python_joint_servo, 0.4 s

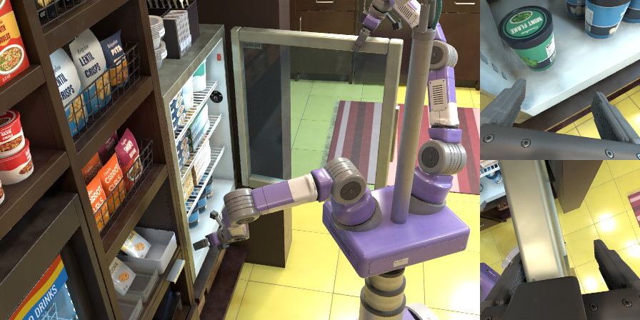R joints -8 27 21 45 -19 94 -29, 517 -121 723, 31 29 -91, 73 -68 3, 94. L joints 88 71 35 100 -9 -40 108, 371 569 75, 60 46 -65, 40 -88 -25, 92. Torso joints 247. Camera -1139 789 1437, 81 -20 -55, -28 -96 -6
right.servo_j([-0.136, 0.465, 0.366, 0.779, -0.330, 1.648, -0.509])
right.gripper.move(0.094)
left.servo_j([1.535, 1.238, 0.615, 1.751, -0.155, -0.702, 1.887])
left.gripper.move(0.092)
torso.move(0.247)

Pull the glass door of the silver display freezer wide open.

right.servo_j([-0.084, 0.505, 0.368, 0.710, -0.320, 1.620, -0.613])
left.servo_j([1.541, 1.410, 0.694, 1.585, -0.255, -0.762, 1.981])
